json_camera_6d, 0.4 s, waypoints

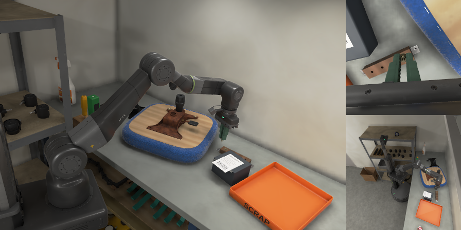R 231 99 1288, -10 88 47, -48 -46 75, 9. Base. Camera 1711, 9 -88 -47
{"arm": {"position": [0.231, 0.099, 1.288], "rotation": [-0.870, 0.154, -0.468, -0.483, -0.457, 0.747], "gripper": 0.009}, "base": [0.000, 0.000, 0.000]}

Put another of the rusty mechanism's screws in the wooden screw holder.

{"arm": {"position": [0.286, 0.134, 1.301], "rotation": [-0.891, 0.140, -0.433, -0.445, -0.464, 0.766], "gripper": 0.007}, "base": [0.000, 0.000, 0.000]}
